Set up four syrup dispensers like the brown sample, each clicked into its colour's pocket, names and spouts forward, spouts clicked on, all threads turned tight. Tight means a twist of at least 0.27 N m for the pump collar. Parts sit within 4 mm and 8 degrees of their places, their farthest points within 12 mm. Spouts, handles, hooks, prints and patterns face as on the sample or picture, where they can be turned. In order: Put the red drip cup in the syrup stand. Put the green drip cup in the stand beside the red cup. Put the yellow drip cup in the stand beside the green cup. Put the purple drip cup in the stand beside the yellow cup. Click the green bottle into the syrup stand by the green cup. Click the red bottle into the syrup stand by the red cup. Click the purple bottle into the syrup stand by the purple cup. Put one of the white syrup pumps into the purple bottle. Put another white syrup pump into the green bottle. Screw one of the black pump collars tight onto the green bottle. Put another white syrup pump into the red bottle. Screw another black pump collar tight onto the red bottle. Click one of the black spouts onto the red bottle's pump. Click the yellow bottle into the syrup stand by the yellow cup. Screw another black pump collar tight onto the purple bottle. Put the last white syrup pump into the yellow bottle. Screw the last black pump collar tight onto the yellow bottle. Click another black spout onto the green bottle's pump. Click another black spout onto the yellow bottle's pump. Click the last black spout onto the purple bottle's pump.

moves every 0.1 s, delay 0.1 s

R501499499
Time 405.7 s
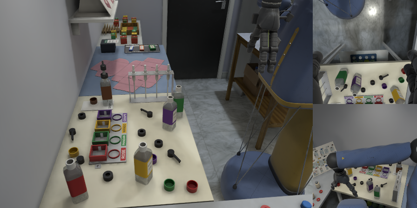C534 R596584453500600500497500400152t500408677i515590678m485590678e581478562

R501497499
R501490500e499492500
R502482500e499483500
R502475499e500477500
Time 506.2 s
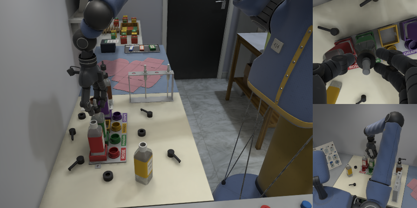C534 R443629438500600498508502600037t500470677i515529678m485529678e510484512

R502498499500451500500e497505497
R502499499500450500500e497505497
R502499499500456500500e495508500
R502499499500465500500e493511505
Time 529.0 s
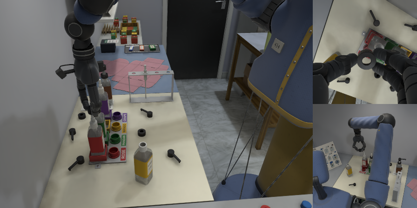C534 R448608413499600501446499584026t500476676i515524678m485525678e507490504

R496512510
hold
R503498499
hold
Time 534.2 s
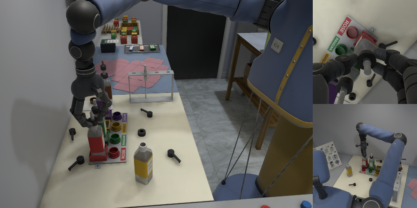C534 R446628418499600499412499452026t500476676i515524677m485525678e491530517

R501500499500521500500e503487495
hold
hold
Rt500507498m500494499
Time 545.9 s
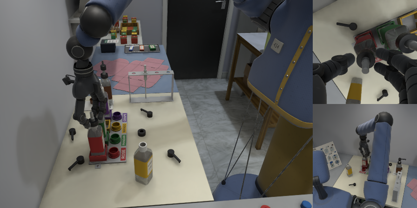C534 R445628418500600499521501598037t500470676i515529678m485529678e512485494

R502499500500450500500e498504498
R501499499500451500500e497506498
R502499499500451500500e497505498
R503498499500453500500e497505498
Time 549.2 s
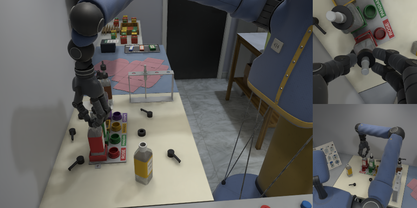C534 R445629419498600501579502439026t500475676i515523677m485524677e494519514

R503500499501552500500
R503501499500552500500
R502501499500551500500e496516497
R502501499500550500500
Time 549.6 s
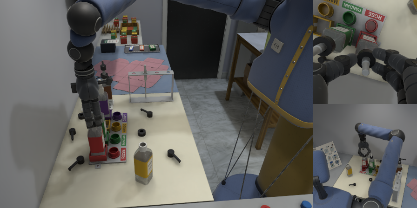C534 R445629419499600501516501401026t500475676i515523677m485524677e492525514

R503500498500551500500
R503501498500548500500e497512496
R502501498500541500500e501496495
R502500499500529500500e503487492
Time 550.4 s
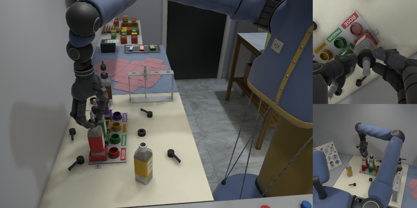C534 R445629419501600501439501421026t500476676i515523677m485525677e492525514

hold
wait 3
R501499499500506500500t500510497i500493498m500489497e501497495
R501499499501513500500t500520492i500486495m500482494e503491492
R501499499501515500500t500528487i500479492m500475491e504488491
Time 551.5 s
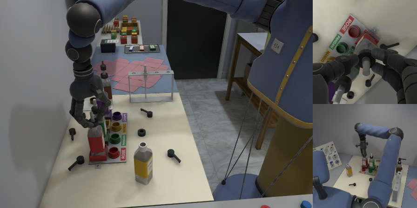C534 R446629418501600502422502437022t500477675i515520676m485524677e494520512

R500499500500508500500e503492494
R500499500500515500500e505485491
R500499500500512500500
hold
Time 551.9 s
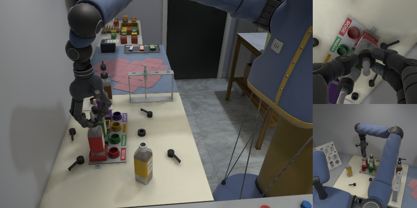C534 R446629418502600501415502447022t500477675i515519676m485524677e496515510

hold
R501499500500500500500
hold
hold
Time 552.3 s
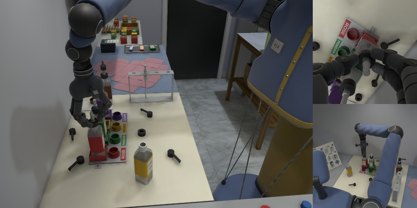C534 R446629418502600501415502448022t500477675i515519676m485524677e495515511

hold
R500499500501501501500t500523490i500486494m500478492
R500500501t500510497i500494498m500491497
R500499501t500499500i500501500m500501500
R499497501t500498500i500502500m500502500
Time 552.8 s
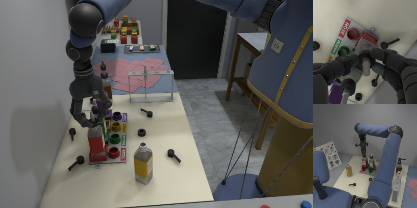C534 R446629418502600501415502448024t500476675i515520676m485525678e496515511

R499489501t500497500i500503500m500502500e504490494
R500479501t500497500i500503500m500503500e508479493
R501464500500499501500t500494500i500508500m500505500e511472494
R498456502500495501500t500495501i500508501e511473497
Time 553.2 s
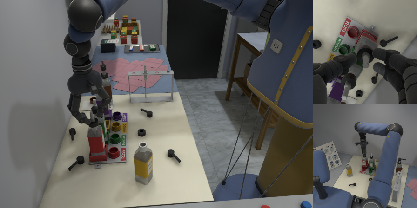C534 R445621419501600501414502448033t500471675i515525677m485529678e499507510

R484459516500486502500t500496501e510476504
R469472532500476503500i500503501e507482511
R459498541500469504500m500501500e500498517
R459522542501465504500t500499500e494512519
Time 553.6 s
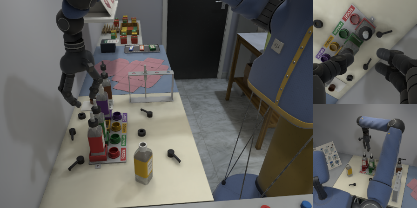C534 R434610430497600501434499425041t500468676i515531678m485531678e502499516

R464542537502462505500e489524517
R468549532503461506500e486534519
R473554528503462506500e483544521
R474557528504462506500e483550523
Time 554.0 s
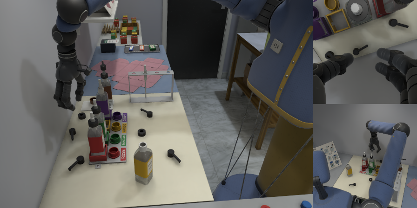C534 R419630445491600500484499401042t500467676i515531678m485532678e497511524

R476556526504466506500e485551520
R478555524504471506500e488546514
R485546517503479504500e491541511
R493533507501487503500e493533506
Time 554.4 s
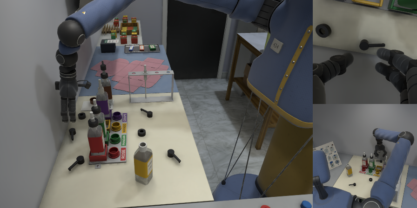C534 R409652455485599500525504403042t500467676i515531678m485532678e492528531

R499518502
R501506500
R501498499500500501500
hold
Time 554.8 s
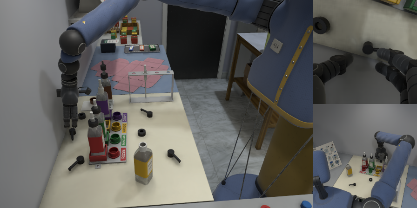C534 R408657455483599499530504405042t500467676i515531678m485532678e491533533

R501500499
R501508498
R500516497
R500519497
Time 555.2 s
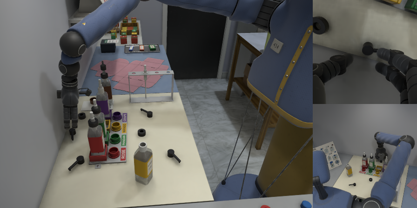C534 R408661455483599499530505405042t500467676i515531678m485532678e491535531

R501517498
R501509500
hold
hold
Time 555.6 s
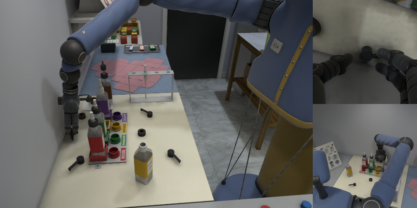C534 R408666455483599499530505405042t500467676i515531678m485532678e490538531

hold
R501502499
R501506499
R501508499
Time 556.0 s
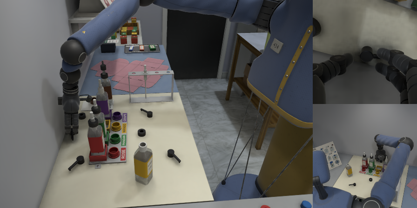C534 R408667455483599499530505405042t500467676i515531678m485532678e490539531

R501507500
R502503500500500500500
hold
hold
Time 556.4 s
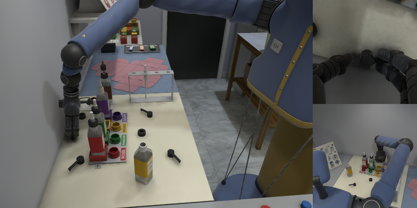C534 R408670455483599499530504405042t500467676i515531678m485532678e490541530

R501498499
hold
hold
hold
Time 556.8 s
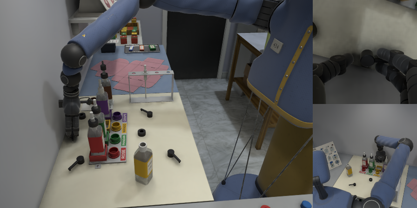C534 R408670455483599499530504405042t500467676i515531678m485532678e490541530

hold
Rt500503500i500497500m500497500
Rt500511500i500489500m500489500
Rt500511500i500489500m500489500
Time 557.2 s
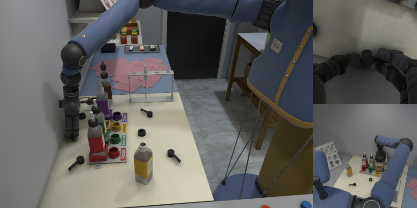C534 R408670455483599499530504405034t500471676i515528678m485528678e490541530

Rt500511500i500488500m500488500
Rt500505499i500496499m500496499
R501497499t500516494i500488496m500488496
R502488499t500526487i500481492m500480492
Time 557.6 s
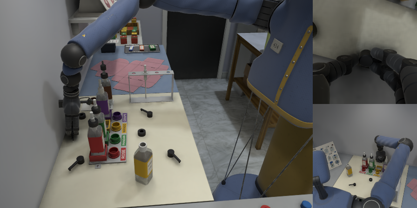C534 R408670455483599499530504405018t500480676i515519678m485520678e490541530

R503476497t500529485i500478490m500478490
R507460493t500528486i500477490m500476490e503479497
R512448488500499499500e505471496
R517439483501492499500e507465495
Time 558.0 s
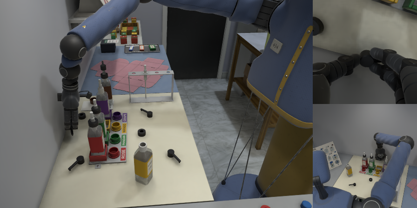C534 R410655452483599499531504405015t500482675i515518677m485519677e492531531

R519435480501484498500e508463493
R521436478501474497500e510460491
R522436478502467496500
R523438477501462496500
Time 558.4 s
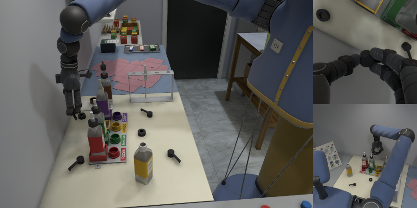C534 R418629444487599496560505420015t500482675i515518677m485519677e496513530

R525440474500459496500
R528444471500458497500
R532451466499458498500e515466482
R538472460498461499500e510477481
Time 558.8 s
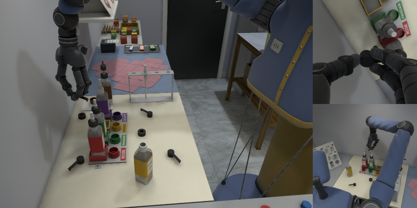C534 R429606432495599490595502468015t500482675i515518677m485519677e503497526

R541494459498466499500e504491482
R532512467498475499500e498504486
R520519480498484499500
R509514491499492499500
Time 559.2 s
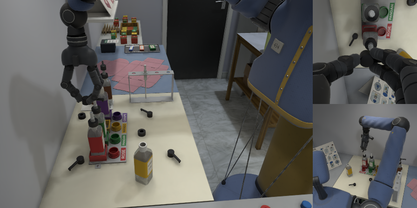C534 R442609419500599487600501506015t500482675i515518677m485519677e504495520

R504504497
hold
hold
hold
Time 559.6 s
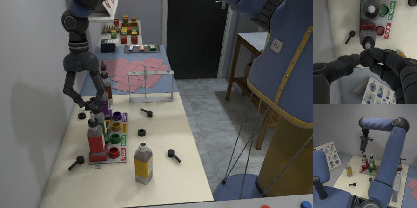C534 R443610418501599486600500508015t500482675i515518677m485519677e503496520

hold
hold
R501499499
hold
hold
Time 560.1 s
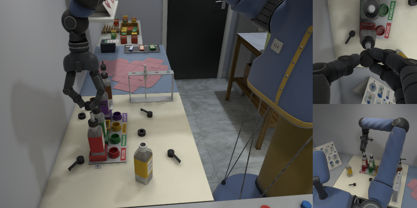C534 R443610418501599486600500508015t500482675i515518677m485519677e503496520

R502505501500503497500
R503511502501506493500
R502515502501505494500
R502513500
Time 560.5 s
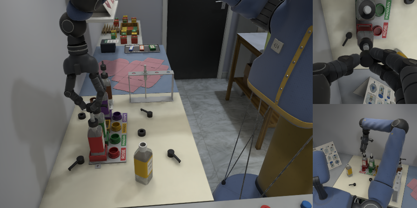C534 R443614419507599487600493502015t500482675i515518677m485519677e501500519

R502507499
hold
R501501499
hold
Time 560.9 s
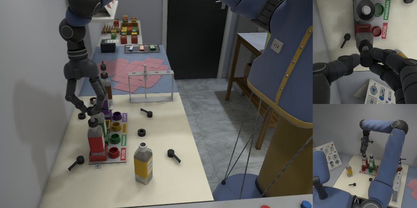C534 R444617419507599487600493502015t500482675i515518677m485519677e501501518

R501500499
R501506499
R501512499
R501513499
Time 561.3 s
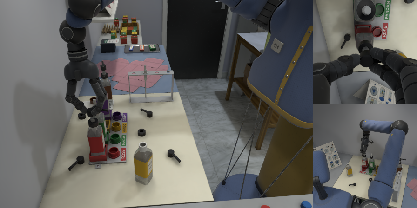C534 R444618419507599486600493502015t500482675i515518677m485520677e500502519

R501514499
R501515499
hold
R502513499501500500500
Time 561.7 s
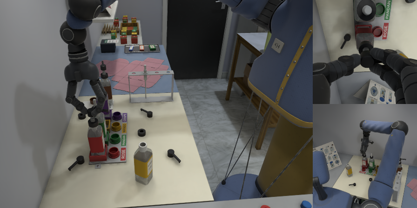C534 R443619419507599486600493502014t500483674i515519676m485520677e500503518

hold
R502511499
R502504499
R502497499
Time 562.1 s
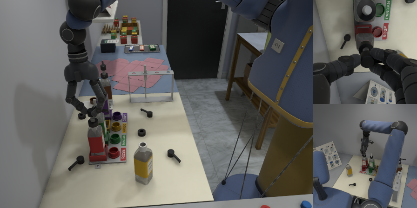C534 R443618419507599487600493502014t500483674i515519677m485519677e500503518

R502496499
hold
R502496499
hold
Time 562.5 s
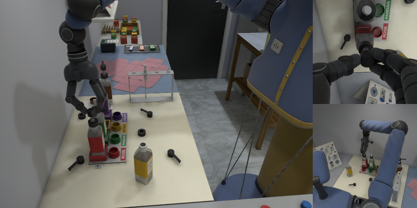C534 R443618419507599487600493502015t500482675i515519677m485520678e500502518

hold
R501498499t500514494i500488496m500488496
R501499499t500501500i500499500m500499500e499502497
Rt500499500i500501500m500501500e500501497
R501498499t500498500i500502500m500502500
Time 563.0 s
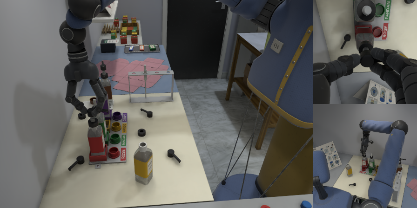C534 R443618419507599487600493502018t500481675i515521677m485521678e501501518

R501495500t500497499i500503499m500503499
R501490500t500497499i500504499m500503499
R502482499t500497500i500503500m500503499
R506475497m500502500
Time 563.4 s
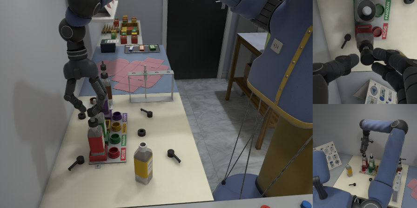C534 R443615419507599487600493502025t500477674i515524677m485525677e502500518

R520470489501501500500t500497501
R536470479503501501500t500497501
R550481468504501501500t500497501i500501500e509484479
R558495464505501501500t500497501i500501501e507489473
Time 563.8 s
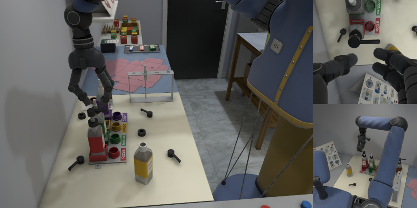C534 R456604411505599490600495501029t500474676i515525677m485526678e505492515

R562508461505501501500e504497468
R560515463505502502500i500501501e502503465
R556524466505502502500m500501500e500509463
R550531470504501501500e498514463
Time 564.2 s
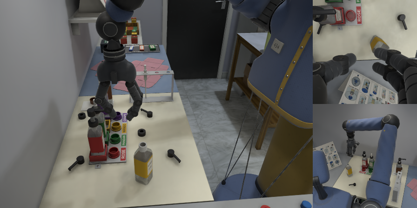C534 R480610396502600497600498498032t500472676i515527678m485526678e507491501

R537534478503500500500
R520528488
R508517496500501500500
hold
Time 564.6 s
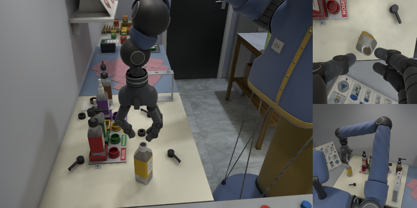C534 R490622390501600500600499497032t500472676i515527678m485527678e505497493

R501499500500500500500
R502498499
R502501499
R502511500
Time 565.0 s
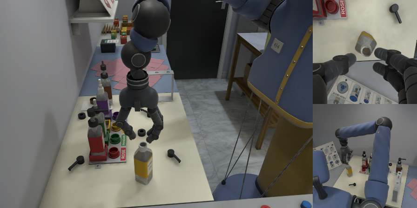C534 R490622390501600500600499497032t500472676i515527678m485527678e505497492

R502523502
R502529502
R502527501e494517495
R502515499
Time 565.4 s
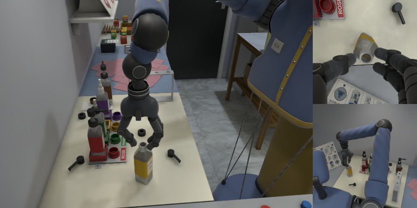C534 R490633391502600500600498497032t500472676i515527678m485527678e503504491

R502505499
hold
hold
hold
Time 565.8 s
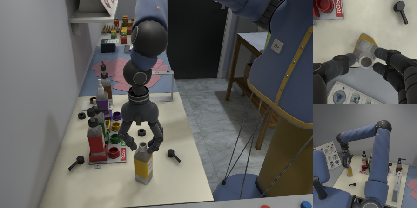C534 R490635391502600500600498497032t500472676i515527678m485527678e502504491

Rt500503500i500495499m500497500
R501498500t500511500i500487499m500489500
Rt500511500i500488500m500489500
Rt500502500i500498500m500498500
Rt500510495i500493496m500493496
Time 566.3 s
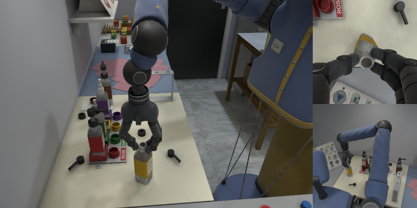C534 R490634391502600500600498497017t500479677i515518679m485520678e503504491

R501498499t500522489i500484492m500484493
R501490500t500528486i500479491m500479491
R500478501m500479491
R496463506500498500500t500526487i500479491m500478491
